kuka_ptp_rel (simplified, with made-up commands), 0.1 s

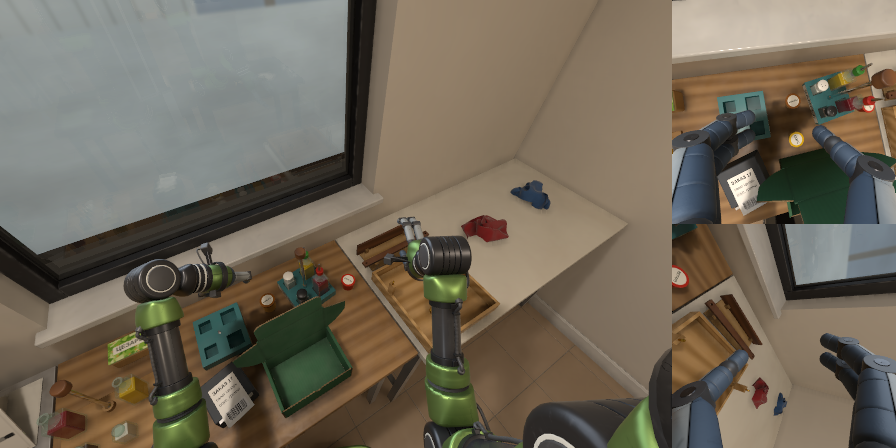R joints 3 2 131 2 -107 -2, 582 -240 379, 91 0 -42, 42 0 91, 79, tips 0 -49 146, 12 47 147, -12 47 147. L joints 13 3 124 47 -100 97, 532 228 310, 42 -2 -91, 15 -99 9, 63, tips 0 40 145, 12 -39 146, -12 -39 146. Torso joints 816. Base. Camera 113 -8 971, 67 -7 -74, -10 -99 0

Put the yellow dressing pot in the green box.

R: PTP_REL {A1 0.03, A2 0.03, A3 -0.05, A4 0.02, A5 0.01, A6 -0.01}
R: GRIP(79.4)
L: PTP_REL {A1 -0.85, A2 -0.24, A3 -1.24, A4 -0.86, A5 0.26, A6 0.29}
L: GRIP(63.1)
